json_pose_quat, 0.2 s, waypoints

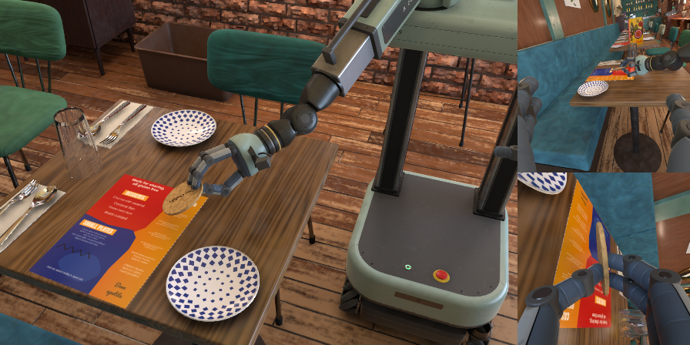R 653 -481 77, 78 -57 -26, 4 -37 93, 0, tips 0 -7 144, 12 9 146, -12 9 146. L 625 41 234, 22 -97 -7, -96 -20 -21, 126, tips 0 75 145, 12 -74 147, -12 -74 147. Camera 1268 -106 687, -72 -29 -63, -36 93 -2
{"right": {"position": [0.653, -0.481, 0.077], "rotation": [0.501, 0.751, 0.256, 0.346], "gripper": 0.000, "thumb": [0.000, -0.007, 0.144], "index": [0.012, 0.009, 0.146], "middle": [-0.012, 0.009, 0.146]}, "left": {"position": [0.625, 0.041, 0.234], "rotation": [0.367, 0.522, -0.513, 0.575], "gripper": 0.126, "thumb": [0.000, 0.075, 0.145], "index": [0.012, -0.074, 0.147], "middle": [-0.012, -0.074, 0.147]}}

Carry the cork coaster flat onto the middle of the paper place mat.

{"right": {"position": [0.683, -0.521, 0.078], "rotation": [0.463, 0.758, 0.317, 0.333], "thumb": [0.000, 0.021, 0.125], "index": [0.012, -0.016, 0.133], "middle": [-0.012, -0.016, 0.133]}, "left": {"position": [0.625, 0.042, 0.234]}}
